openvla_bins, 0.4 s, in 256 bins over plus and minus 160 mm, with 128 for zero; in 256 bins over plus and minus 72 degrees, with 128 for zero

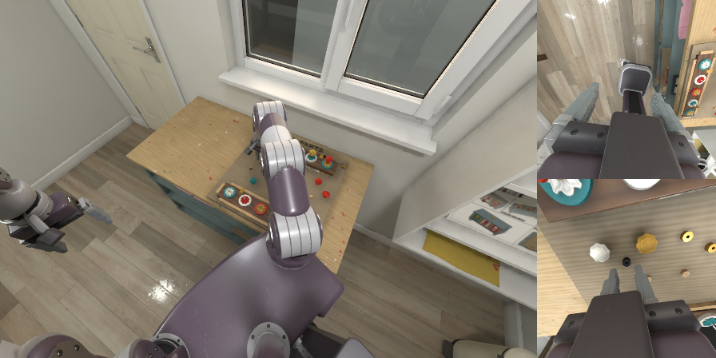R -32 -104 1020, 0 54 84, 87 42 -26, 30. L -451 129 493, 0 54 84, 73 -57 37, 94. Base. Head -43 57. Camera 880, 0 -54 -84

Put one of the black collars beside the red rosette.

129 137 142 128 128 128 82 128 128 128 128 128 128 255 128 128 128 128 128
